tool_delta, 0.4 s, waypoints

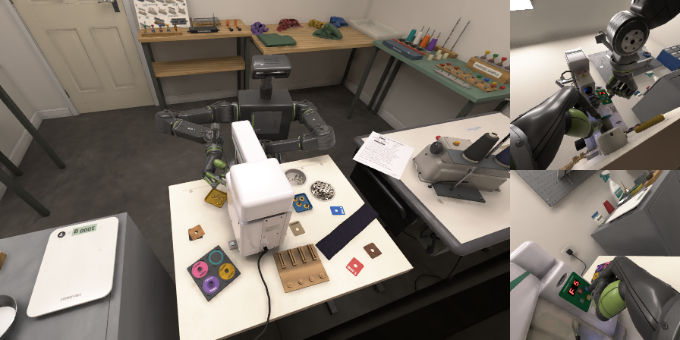R -73 616 502, 71 18 -69, -70 0 -72, 0, tips 21 44 80, 18 48 125, 6 44 74, -10 40 66, -22 39 60. L -7 693 637, -26 22 -94, 6 98 21, 0, tips 15 -39 124, 17 -52 125, 6 -44 72, -10 -40 64, -21 -39 58. Base. Camera 1515, 3 73 68, 100 -4 0

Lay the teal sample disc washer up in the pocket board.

R527507479505492503500t500500500i500500500m500500501r500500500l500500500 L499486479498500501500t501492497i501508497m500500496r500500496l501500497 B500500500
